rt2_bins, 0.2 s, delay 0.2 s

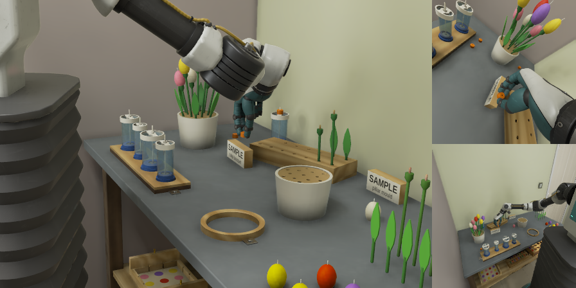R 437 -500 96, 0 3 -100, 92 39 1, 11, tips 15 33 124, 24 59 126, 7 59 125, -10 43 57, -22 41 52. Base. Camera -1118 -443 523, 96 1 -29, 1 -100 1

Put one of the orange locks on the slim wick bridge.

0 128 128 128 128 128 128 255 128 128 128 128 128 128 128 128 128 128 128 128 128 128 128 134 158 106
